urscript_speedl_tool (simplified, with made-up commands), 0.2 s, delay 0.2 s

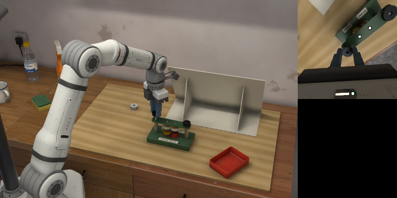R 6 936 1325, -1 100 0, 52 1 -85, 28. Base. Camera 1077, -1 55 83, 100 2 0

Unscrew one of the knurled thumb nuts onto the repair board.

speedl(in_tool([0.035, -0.166, -0.018, 0.00, 0.03, 1.24]), a=5)
rq_move(204)
set_base([0.000, 0.000, 0.00])
